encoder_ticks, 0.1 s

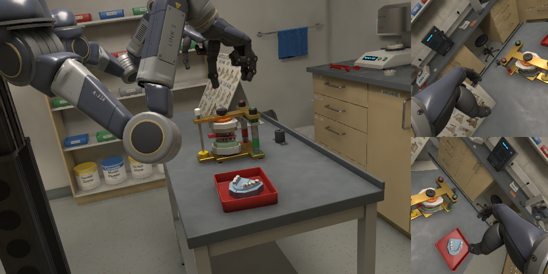R joints 32 59 -28 109 45 -115 10, 486 -201 273, 0 0 -100, 94 33 0, 70, tips 15 4 124, 24 89 125, 6 90 125, -10 40 66, -21 39 60. L joints 51 72 -50 106 66 -97 17, 493 219 274, 0 -1 -100, -93 36 0, 70, tips 15 -4 124, 24 -89 125, 7 -89 126, -9 -40 66, -21 -39 60. Torso joints 644. Base. Camera 285 -940 393, 16 94 -31, 97 -21 -13
2409,2714,1729,3283,2559,736,2157,70,15,4,124,24,89,125,6,90,125,-10,40,66,-21,39,60,2634,2862,1479,3250,2800,946,2236,70,15,-4,124,24,-89,125,7,-89,126,-9,-40,66,-21,-39,60,644,0,0,2048

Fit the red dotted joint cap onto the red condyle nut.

done
